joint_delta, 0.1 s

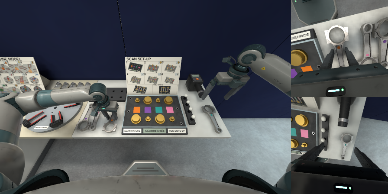R joints 63 67 -52 116 -94 105 -135, 505 -417 154, 0 0 -100, 0 -100 0, 128. L joints 67 51 -86 128 70 -88 74, 449 228 0, -1 0 -100, 6 100 0, 46. Torso joints 702. Base. Head 0 50. Camera 132 -1 602, 64 0 -77, 0 -100 0

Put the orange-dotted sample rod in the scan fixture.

L494499498499492504500500 B500500500 E499500
